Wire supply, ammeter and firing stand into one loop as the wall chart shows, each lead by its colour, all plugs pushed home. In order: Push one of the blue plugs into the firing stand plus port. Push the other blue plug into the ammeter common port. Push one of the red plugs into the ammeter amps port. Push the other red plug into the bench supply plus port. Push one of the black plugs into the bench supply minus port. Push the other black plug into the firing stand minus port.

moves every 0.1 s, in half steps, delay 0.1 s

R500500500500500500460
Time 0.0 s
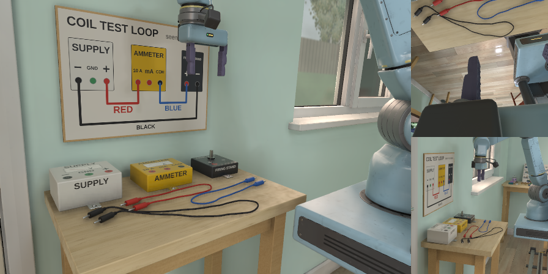C511 R494496402500600500580500560072e572422395

R505506502497494499460
R510514504493484494460
R519526509489468489460
R529540514485454485469
R540550518483446479500
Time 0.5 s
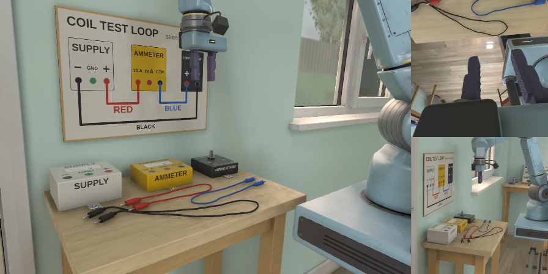C511 R498501404508599493565500576022e570423398

R543556521484440476500
R546560522487436473500
R547560524490434470500
R546564527494436470500
R544564527499438470500
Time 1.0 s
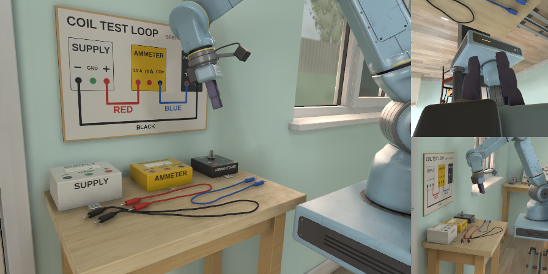C511 R510518411538592496511500599019e560428405

R546568529502436469500
R547572530504436468500
R546576533508438471500
R545582536513438473500
R541586533512444478500
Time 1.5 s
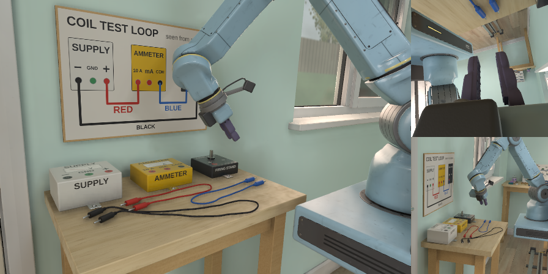C511 R523538420556578530453500588019e548437405

R536582529511458485500
R526570522509474490500
R515550511
R509532505
R503514503501498502500
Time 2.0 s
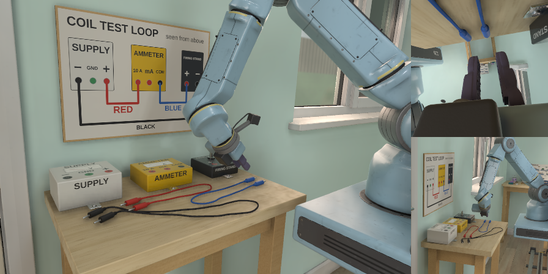C511 R529555425554571546435500576019e538445404

R500506500
R500502500500500500500
hold
hold
R501502502
R508512510
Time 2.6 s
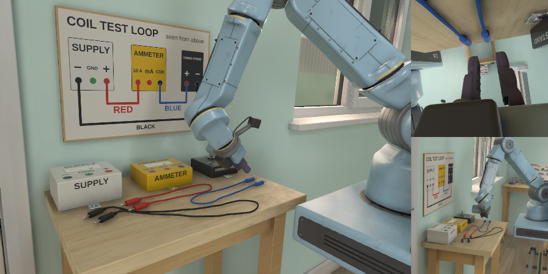C511 R529555425554571546435500576019e537446404

R518522518
R520528522
R518530518
R513528512
R510520509
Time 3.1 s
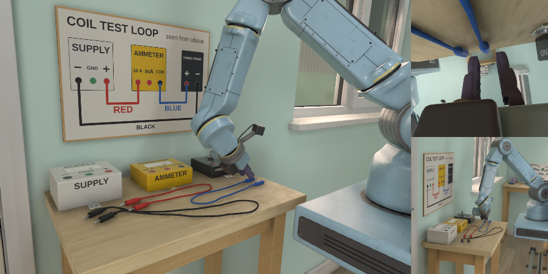C511 R534562429554571546435500576019e534450407

R507512506
hold
R500502500
R500502500500500500480
hold
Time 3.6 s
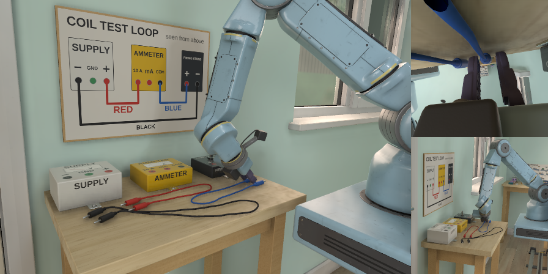C511 R535564430554571546435500576019e533451408

hold
hold
hold
hold
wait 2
R500482500
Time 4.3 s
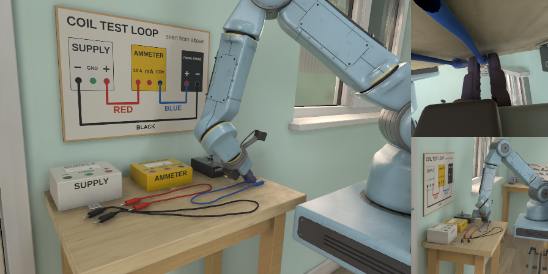C511 R535564430554570546435500576011e533451408

R496462502497504503500
R488450503490516513500
R480448504484530524500
R478456505479540532500
R476466504479546539500
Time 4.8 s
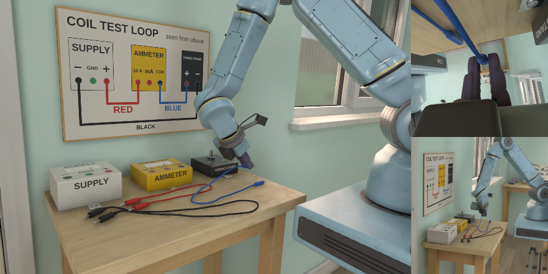C511 R531552431548583528451499587010e547439414

R472476505481548544500
R472480505486548545500
R473482507490550545500
R471484510494550548500
R471486510498548548500
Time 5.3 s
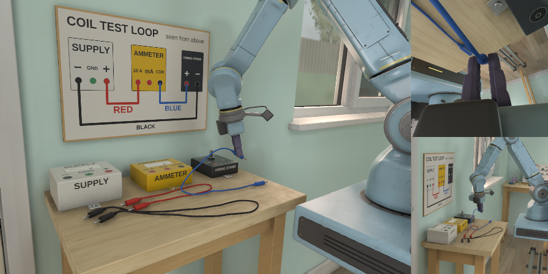C511 R523546433510599501500499600010e563431421

R471488510502548547500
R472490511508548546500
R476490514512548545500
R479492511513540536500
R482494509511530528500
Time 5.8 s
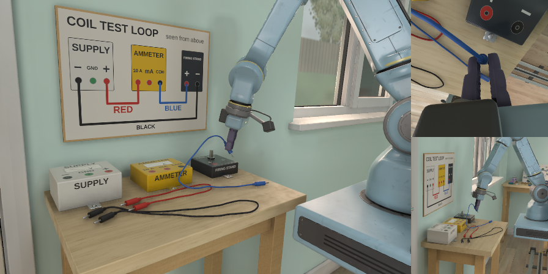C511 R516544436476596511539499592010e569426414

R484496509512526523500
R487498510514526523500
R487498510513526521500
R489498509514524518500
R489498511513522516500e466512445
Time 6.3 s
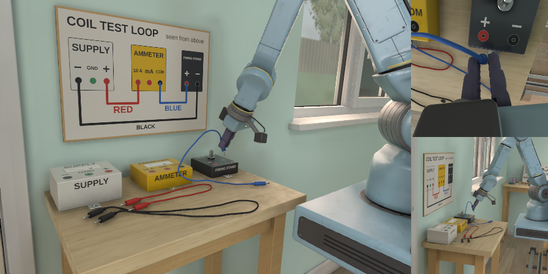C511 R513543438462588529560499580010e562427399

R487500510516524517500e465518445
R486506514521530520500
R484510513524534522500
R485516511519526516500
R490522508512514508500
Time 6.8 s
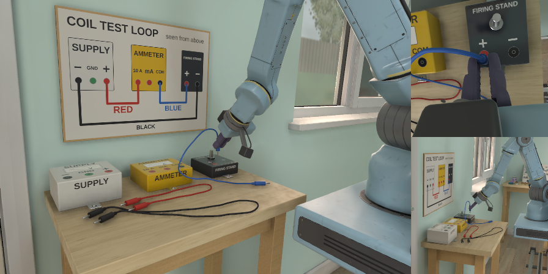C511 R509545441458573554579499562010e549435382

R496520506
R498512501
R500504500500500500500
hold
hold
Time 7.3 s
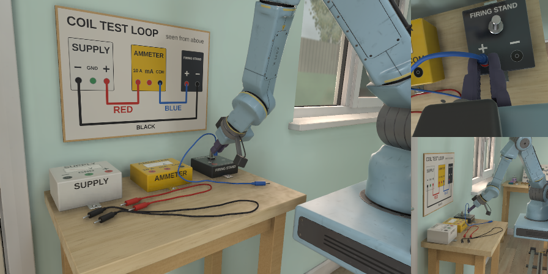C511 R508548442459571557580499560010e545438381

R500502500
R497508499
R495514498
R497514499
R500510500
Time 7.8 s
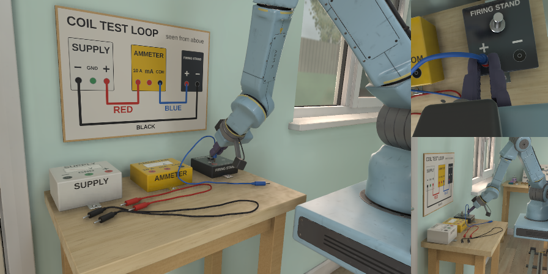C511 R507550442459571557580499560010e543440381

R500510500
R499510498
R500508500
R500506500
R500506500
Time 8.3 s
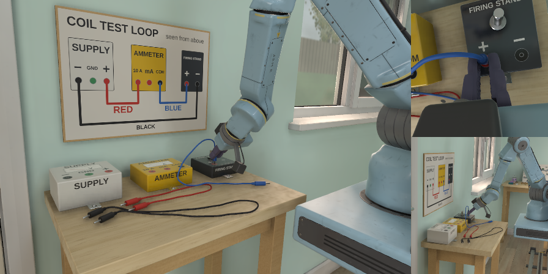C511 R507552442459571557580499560010e541442381

hold
hold
hold
R500508500
R500516500
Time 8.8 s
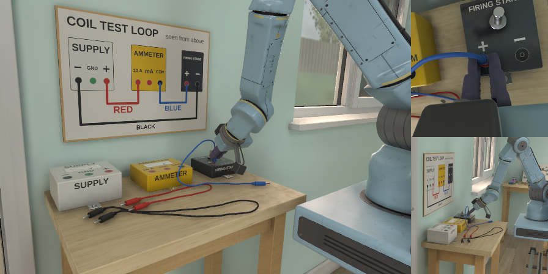C511 R507553442459571557580499560010e540442381

R500518500
R500522500
R500520500
hold
R500510500
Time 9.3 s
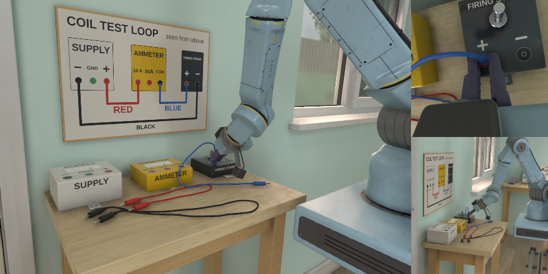C511 R508554442458570558580499560010e538444381

R500502500
hold
hold
R500502500498500501510
R500502500498500501509
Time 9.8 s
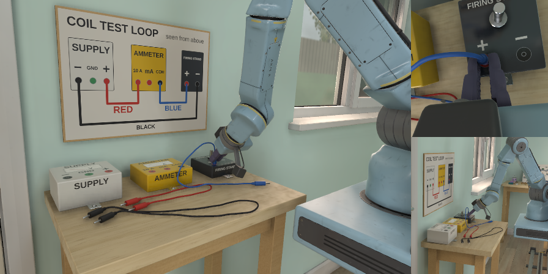C511 R507554442458571557580499560012e539443382

hold
hold
R502496499
R505482491
R510466483499500498500
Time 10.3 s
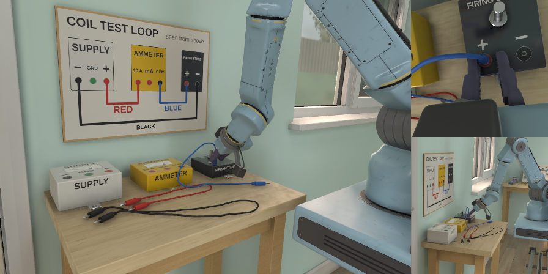C511 R508553441458571556580500560020e541442382

R518450469493494492500
R525446460484486487500
R526460463476478478500
R522480469468472470500
R520490475467470466500
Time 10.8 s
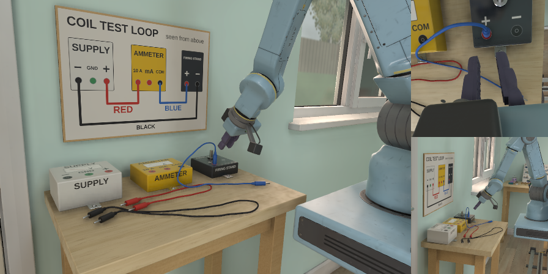C511 R514542432464586536570499572020e561427387

R521494478470470465500
R520498479472468464500e522490560
R520504481472466458500e503502549
R524506479471464451500e482512540
R525510483474462448500e465522530
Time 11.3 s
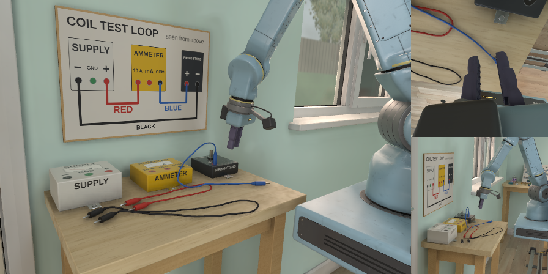C511 R520542426494600505544498590020e566425401

R524512486476462447500e448530521
R525514488482464445500
R526516489486464445500
R524520490490462444500
R524526495494464444500
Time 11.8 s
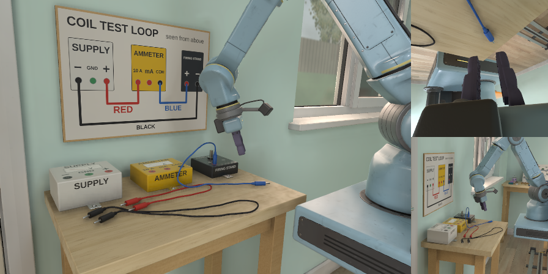C511 R527545423544590496510499599020e550435404

R524534496498466447500
R523538497500472457500
R516536498502482473500
R510532498502492488500
R506520500
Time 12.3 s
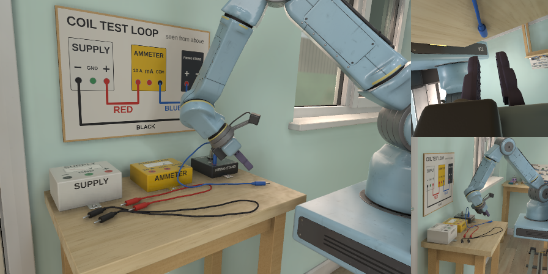C511 R532555422570570508488500599020e535448402

R502510499
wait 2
R500500500
hold
R504502500
R515512500
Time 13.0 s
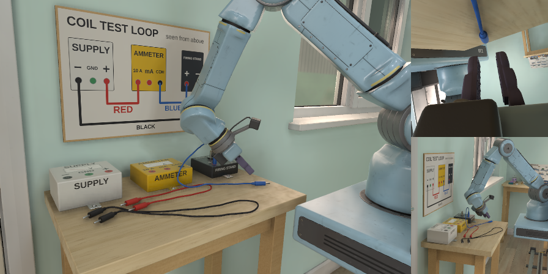C511 R532556422570571508488500599020e534449402

R524522501500498500500
R525528503
R521528504
R517524504
R512518502
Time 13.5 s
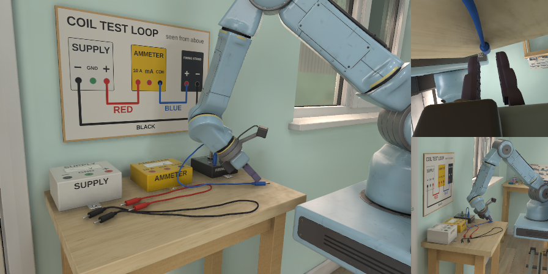C511 R538562423570571509487500599020e532452403

R506512500
hold
hold
R502500499500500500480
hold
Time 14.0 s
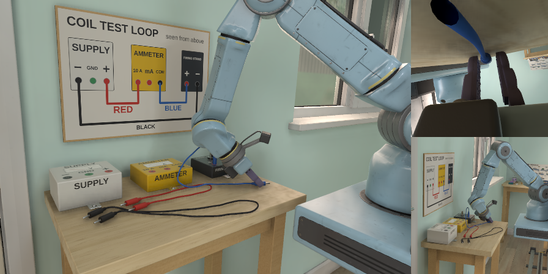C511 R539564423570571509488500599020e531453403

R500500500
hold
hold
hold
hold
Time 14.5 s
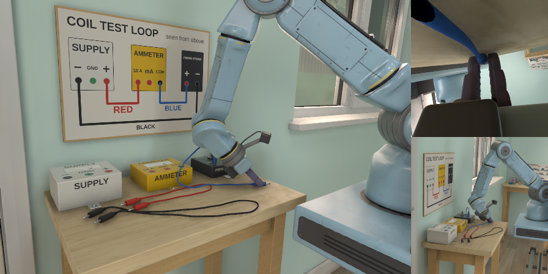C511 R539564423570571509488500599010e531453403

hold
R498478501
R494454500501500502500
R482432499500506511500
R466420497498514520500
R449420497497526536500
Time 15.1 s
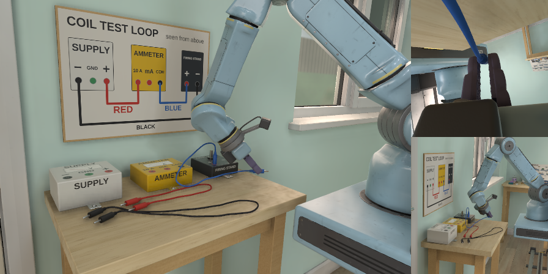C511 R535550423564576505493499600010e541442403

R438434495499536550500
R434450497502538558500
R432460498507540560500
R433470499513540557500
R434476501516540556500
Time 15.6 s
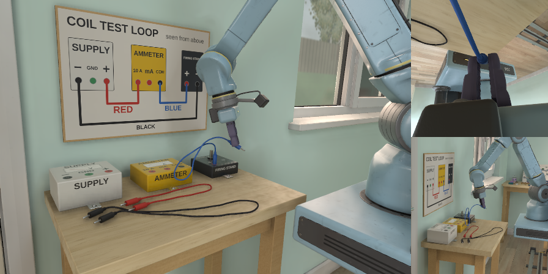C511 R517537422517598495528500596010e561428403

R434480503521540556500
R438486506525540555500
R446492505525534546500
R457496505523528534500
R460498503521524530500
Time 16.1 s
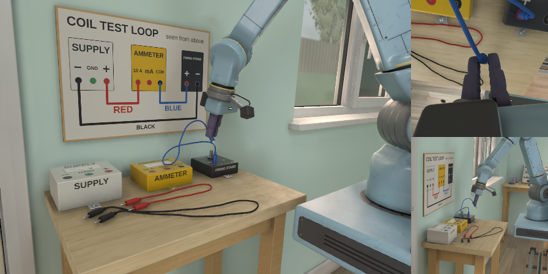C511 R502533423475595517558501582010e566425393

R463502504522522528500
R465506504521520524500
R467508503522520521500
R469508504522520521500
R465518504524520522500
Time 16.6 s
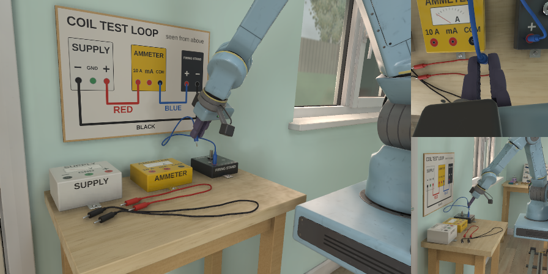C511 R493534424460582540573501569010e556432371

R461536505526522522500
R464544502522518517500
R478544500
R492534501503502503500
R498522501
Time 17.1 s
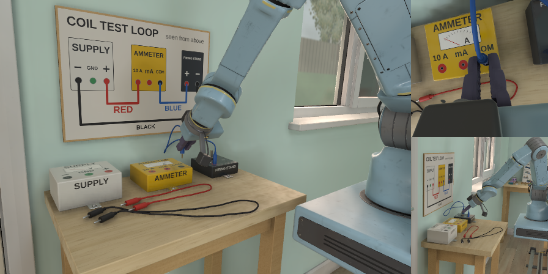C511 R485544425457570557580502559010e543450352

hold
R501502502
hold
hold
hold
R499506498
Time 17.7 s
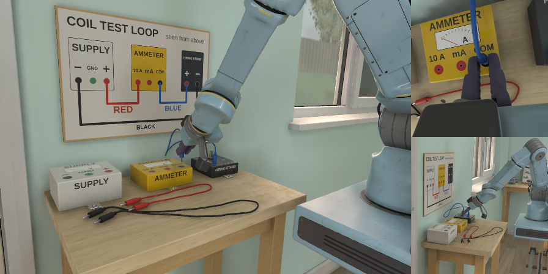C511 R485545425457570557580501559010e542451352

R497510499
R497512499
R500512500
R502512499
R502512499
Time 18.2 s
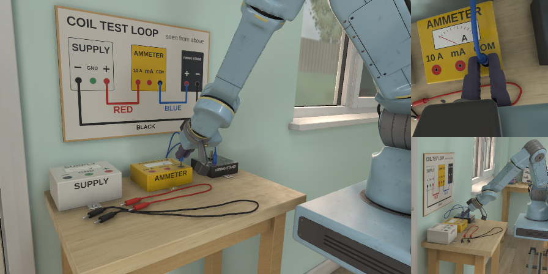C511 R485548425457570557580501559010e540453351

R500514500
R500520500
R500522500
R500522500
R500522500
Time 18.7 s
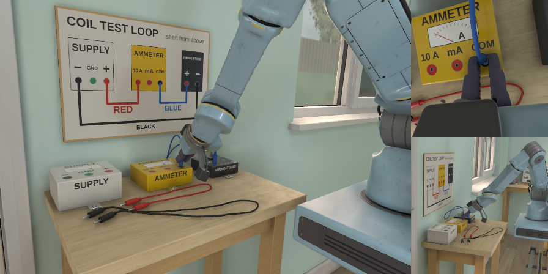C511 R485552425456570557580502560011e538456351

R500514500
R500508500
R500500500
hold
hold
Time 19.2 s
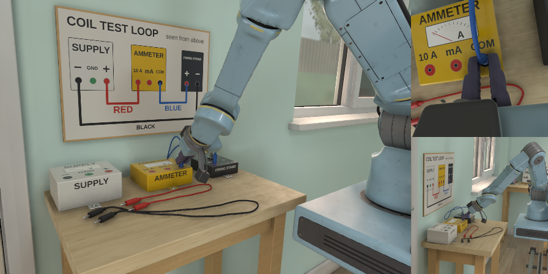C511 R485552425457570557580501559010e538455351

hold
R500500500500500500514
hold
hold
hold
R501494497
